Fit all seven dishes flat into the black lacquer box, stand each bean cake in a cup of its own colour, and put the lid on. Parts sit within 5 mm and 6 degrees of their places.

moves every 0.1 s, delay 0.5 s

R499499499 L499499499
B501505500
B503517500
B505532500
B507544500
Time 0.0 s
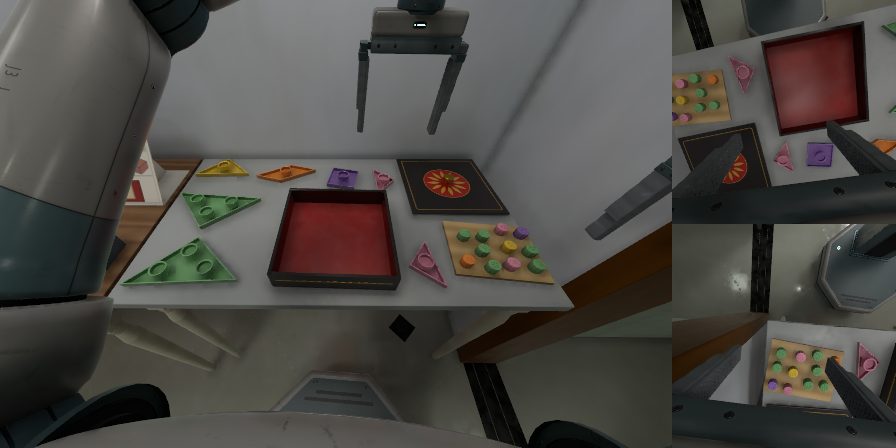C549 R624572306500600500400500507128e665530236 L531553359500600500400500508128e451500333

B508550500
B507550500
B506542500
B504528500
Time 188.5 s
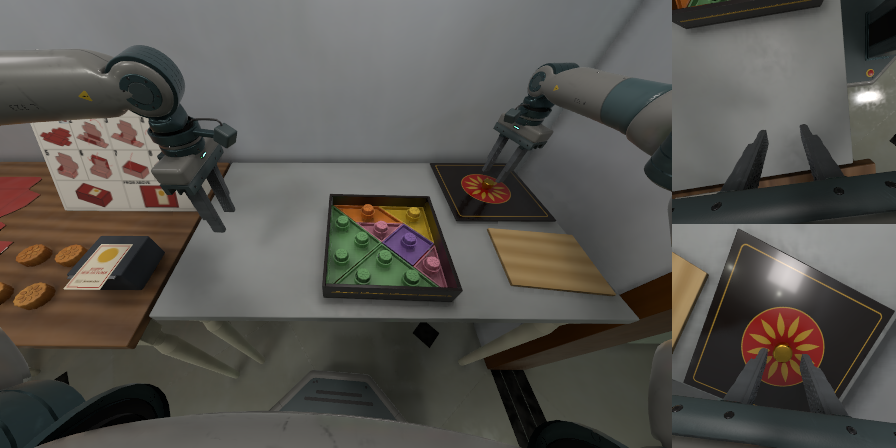C549 R628611399500600500472500596050e626537314 L439592334500600500496500400049e360523304

R500522498
R500520498
R500513498
R500507498
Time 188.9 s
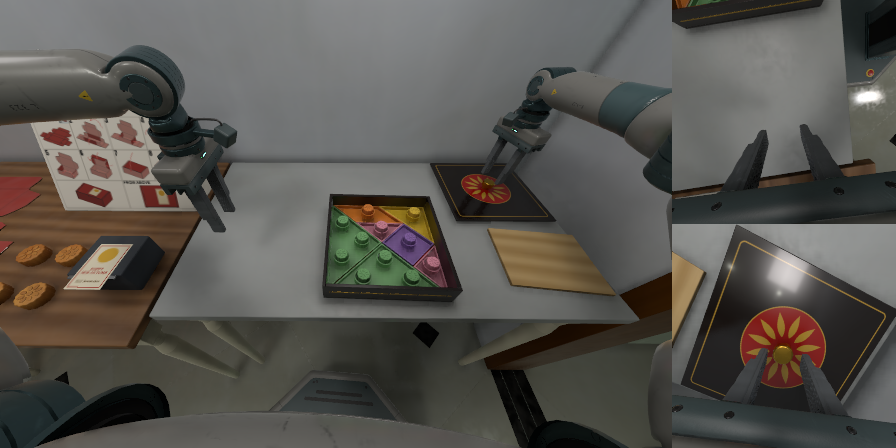C549 R629613399500600500472500596050e627538313 L439592334500600500496500400049e360523304

hold
R499500499501500500464
hold
hold
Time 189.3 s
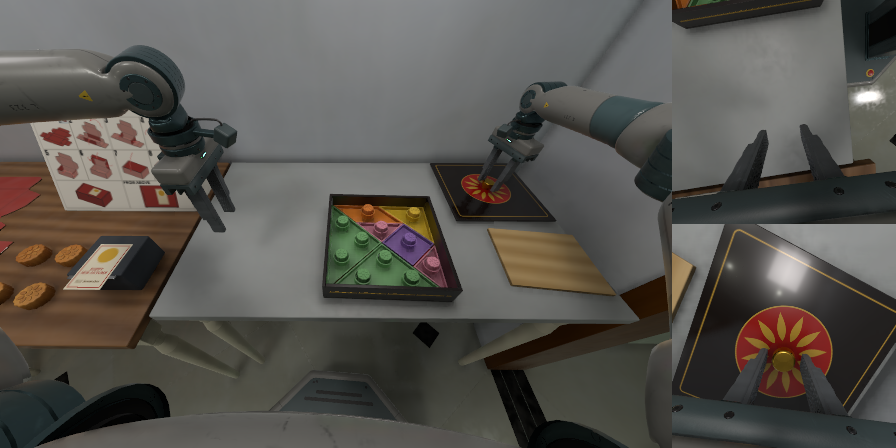C549 R629621398500600500472500596050e627543313 L439592334500600500496500400049e360523304

hold
hold
hold
R499487499e496492503
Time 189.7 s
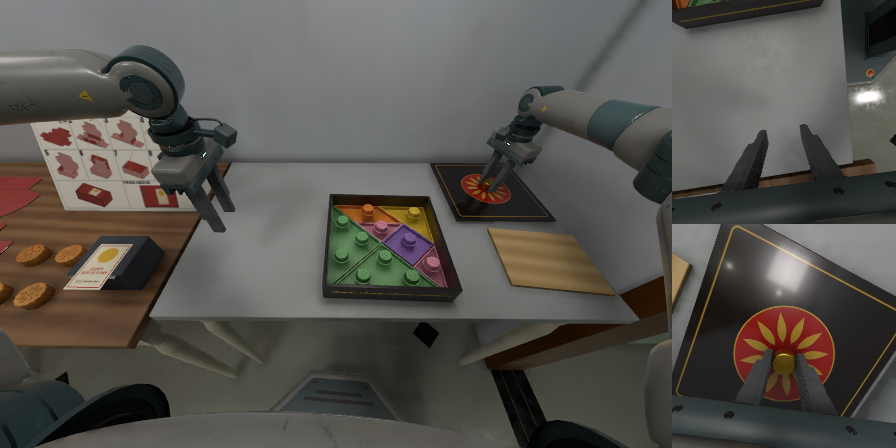C549 R629622398500600500472500596033e627543313 L439592334500600500496500400049e360523304

R497475497
R488460492500500500500
R477452484
R462455475
R452464469
R445476465
R442485463
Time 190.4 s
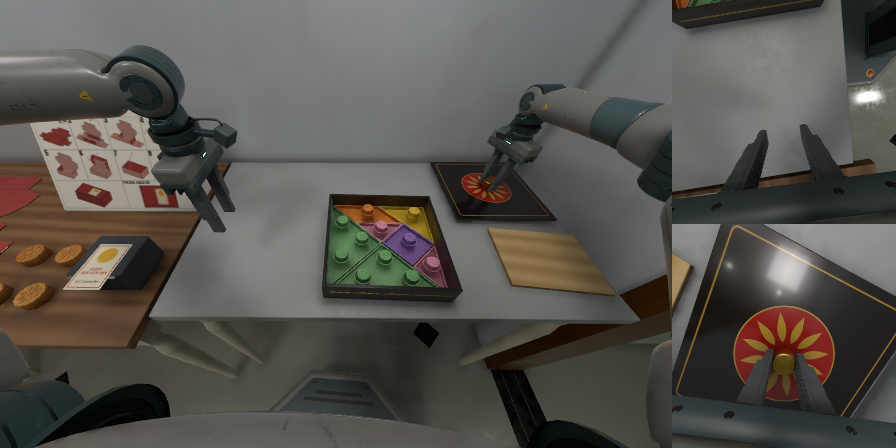C549 R628618398500600500472500596033e628539312 L439592334500600500496500400049e360523303

R440491462499501501500e506488490
R439494461e502488494
R439496461e499489497
R439497461e496490500
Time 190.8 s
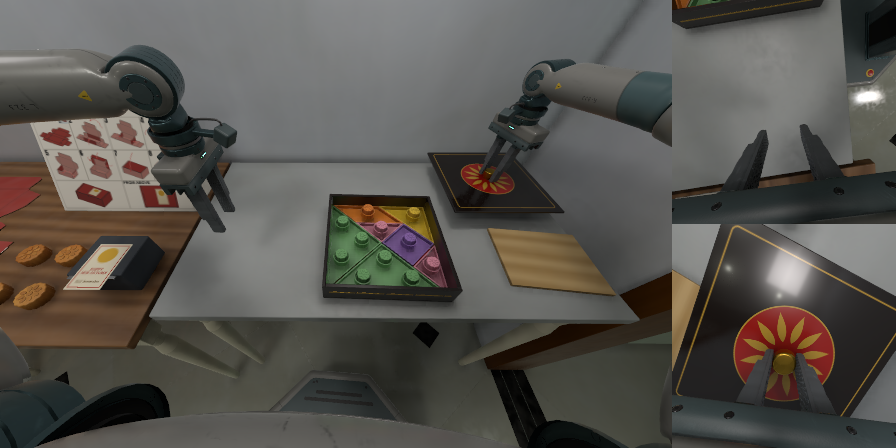C549 R619607392501600500472500596033e632532307 L439591334500600500496500400049e360523304

R439498461e493491504
R439498461500500501500e490492507
R439498462e487490509
R439498462e483490512
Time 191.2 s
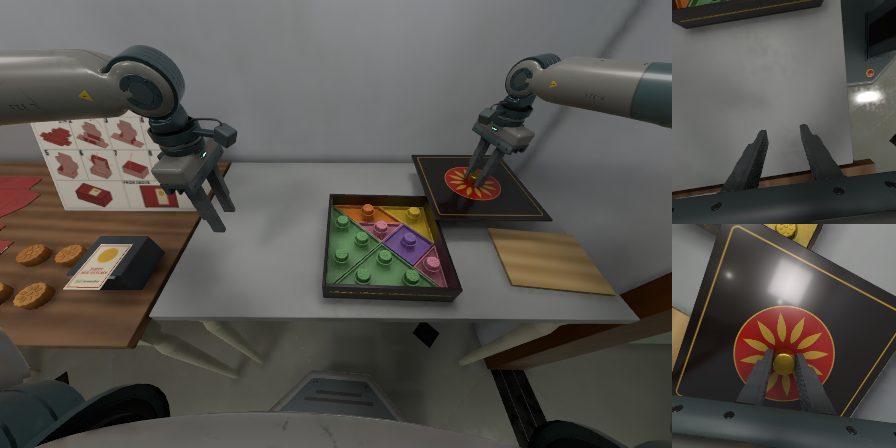C549 R598603379501600500473500596033e635526303 L439591334500600500496500400049e360523304

R439498462e479489515
R439498461499500501500e476490517
R439498461e472489519
R439498461e469489520
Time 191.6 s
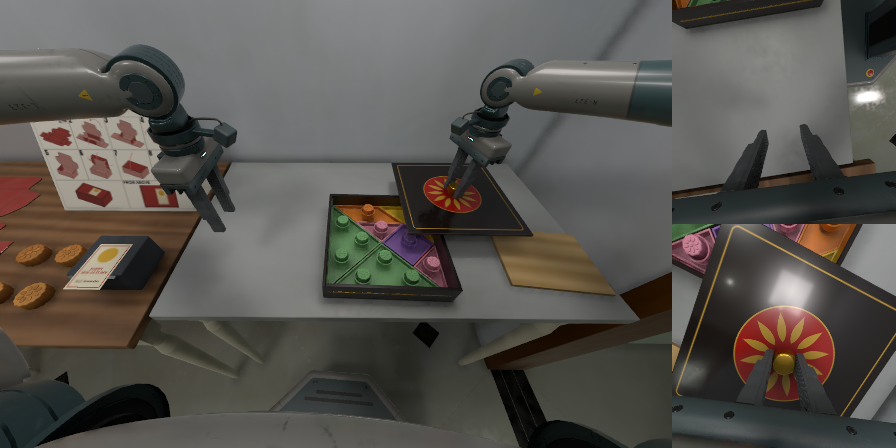C549 R578603367501600501474500596033e633522304 L439591334500600500496500400049e360523304

R441498462e465489521
R444498464500500500500e464490521
R452498469e467492518
R463498476e473494514
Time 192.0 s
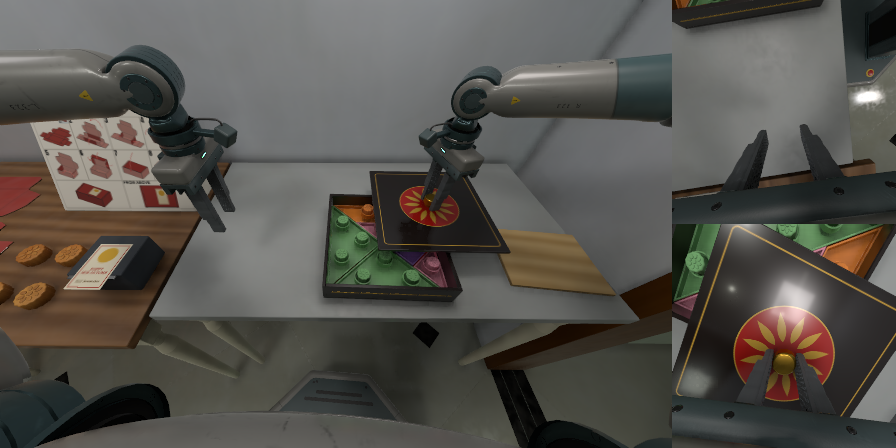C549 R559603356500600501474500597033e626518308 L439592334500600500496500400049e360523304

R478498484e483498509
Re492498504
hold
hold
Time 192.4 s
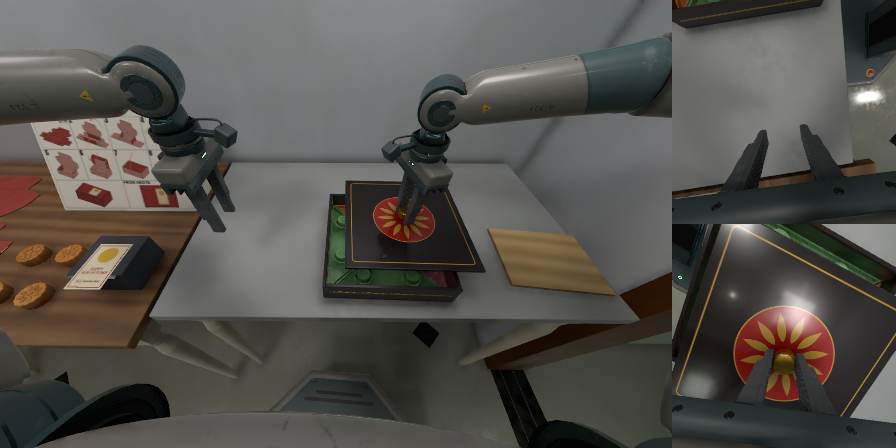C549 R542603345500600500474500597033e618515313 L439592334500600500496500400049e360523304

R500498499
hold
R500500499500501500500
R501505499
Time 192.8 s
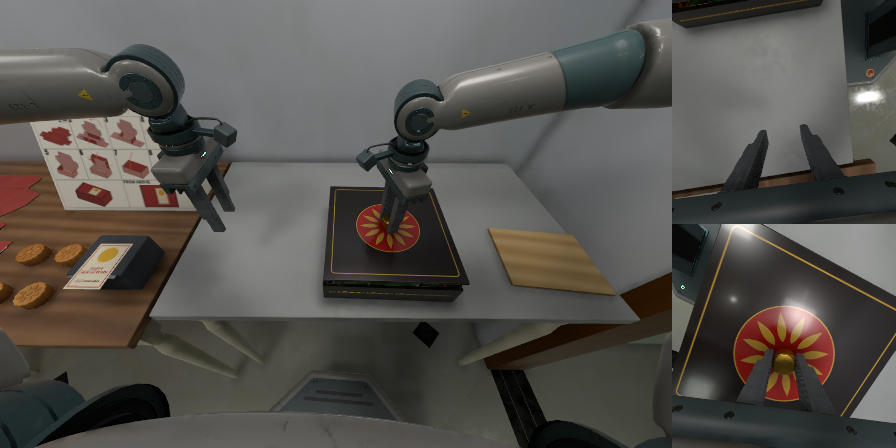C549 R533603340501600500474500597033e612513317 L439591334500600500496500400049e360523304

R501508499
R501510499
R501510499
R500509499
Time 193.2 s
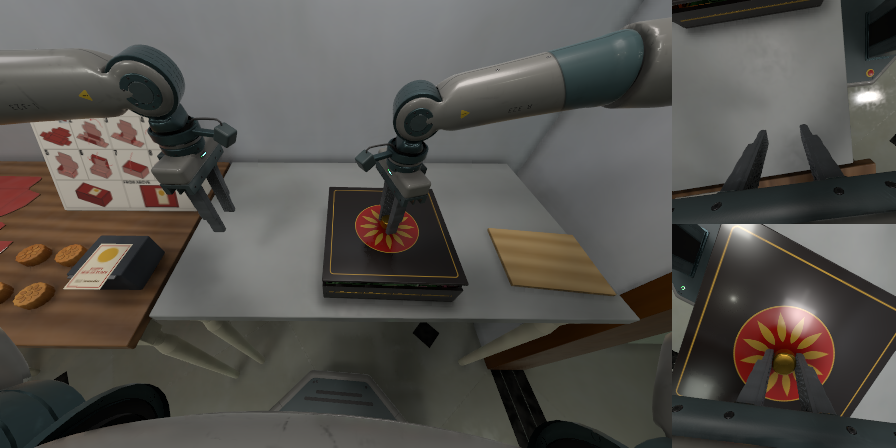C549 R532603339500600500474500597033e611513317 L439591334500600500496500400049e360523304

R500507499
hold
hold
hold
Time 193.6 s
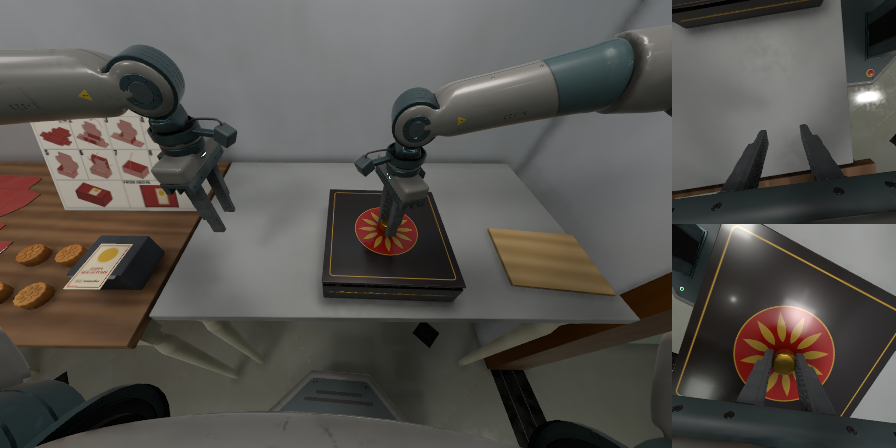C549 R532606339500600500475500597033e611515317 L439591334500600500496500400049e360523304

R501498499
hold
hold
hold
R500499499500500500515
